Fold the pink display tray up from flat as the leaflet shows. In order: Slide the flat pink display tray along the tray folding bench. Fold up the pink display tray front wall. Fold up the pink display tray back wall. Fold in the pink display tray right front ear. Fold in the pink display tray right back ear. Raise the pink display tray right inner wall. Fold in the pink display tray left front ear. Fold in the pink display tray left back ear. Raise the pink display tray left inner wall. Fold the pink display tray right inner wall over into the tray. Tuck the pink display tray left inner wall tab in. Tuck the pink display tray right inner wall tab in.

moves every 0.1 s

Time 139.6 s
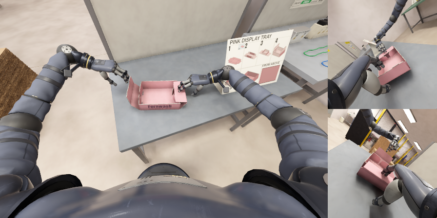C557 R532624360452588500412452497080t515499625i524594625m506596625r490541566l479539559e604585293 L442602358536593501407536497055t515488624i524418625m506418625r490460566l479461560e385582287

Rm498488502 L482514502500500502500
L484520502500500502500
L492524502500500502500
L502522502
Rm498487502 L509516503499500501500
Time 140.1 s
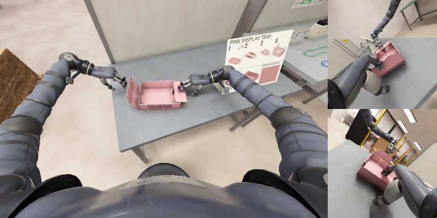C557 R532624360452588500412452497080t515499625i524594625m506595625r490541566l479539559e604585293 L437611358533594502406533498055t515488624i524418625m506418625r490460566l479461560e384584285

Ri500498501 L518508503499500496500
Rm498487501 L528502503500500489500e508510502
L535501503501500487500
L537503503500500490500
Rm498487501 L533507504500500490500
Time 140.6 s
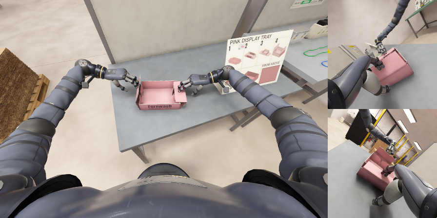C557 R532624360452588500412452497080t515499625i524594626m506595625r490541566l479539559e604585293 L455613359549587501413549498055t515488624i524418625m506418625r490460566l479461560e390591287

L526513504500500486500t500499500i500501500m500501500
L520516503501500488500t500496500i500502500m500502500
Ri500499500 L517517502503500494500t500491500i500504500m500504500r500500498l500500498
L513515502505500500500t501483498i500508499m500508498r500500497l500500497
L509513502506500504500t502474494i499513498m500513497r500500497l501500497
